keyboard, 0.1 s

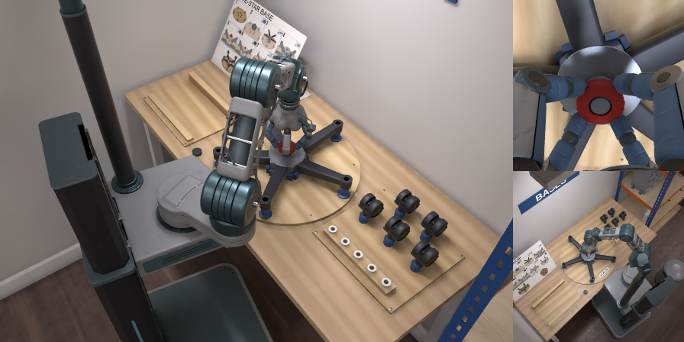R 81 1036 1087, -1 100 1, -99 -1 11, 45, tips 0 -32 157, 36 0 157, 0 33 157, -31 0 157. Base. Camera 1130, -1 73 68, 100 1 0

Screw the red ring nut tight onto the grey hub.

> e12 x15
